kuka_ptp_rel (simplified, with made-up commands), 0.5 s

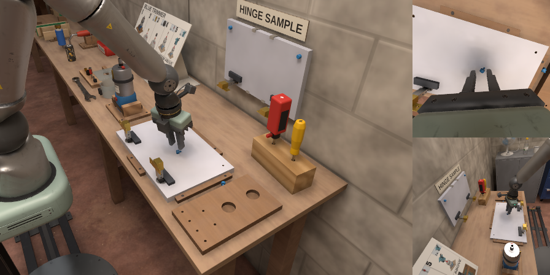R joints 51 22 38 127 -16 29 -23, 447 -106 59, 15 6 -99, 35 -94 0, 25. Torso joints 449. Camera 90 -778 624, 46 67 -58, 83 -56 1

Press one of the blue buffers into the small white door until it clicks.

PTP_REL {A1 -18.67, A2 -7.27, A3 -18.25, A4 6.41, A5 -2.09, A6 -10.79, A7 40.09}
